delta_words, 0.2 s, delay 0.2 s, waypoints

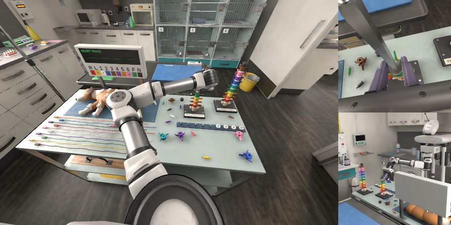R 183 406 588, 6 71 70, 100 0 -9, 26. Base. Camera 606, 0 72 69, 100 0 0

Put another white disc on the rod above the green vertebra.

R left 1 down 13 cw 1 close 25 B500500500
